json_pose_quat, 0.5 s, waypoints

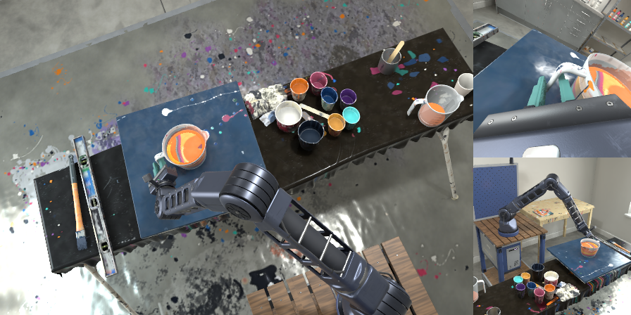R 855 417 163, 92 1 -39, 25 -79 55, 24. Camera 192 196 1655, 36 -3 -93, -34 -94 -10
{"arm": {"position": [0.855, 0.417, 0.163], "rotation": [0.172, 0.788, 0.270, 0.525], "gripper": 0.024}}

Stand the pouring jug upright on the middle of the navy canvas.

{"arm": {"rotation": [0.180, 0.785, 0.274, 0.526], "gripper": 0.045}}
